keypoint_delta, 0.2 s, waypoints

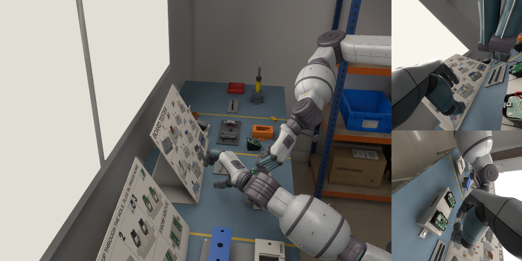R 217 767 1114, -67 69 26, -30 7 -95, 6, tips 24 39 133, 26 78 136, 9 54 93. L 64 772 1070, -51 70 49, 30 68 -67, 57, tips 21 -19 153, 30 -97 155, 5 -97 154. Base. Camera 1660, 0 49 87, 100 0 0

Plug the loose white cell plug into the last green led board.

R527530495458439510458441502t500500500i500500500m500499500 L499499499503504497501498504t500500500i500500500m500500501 B500500500
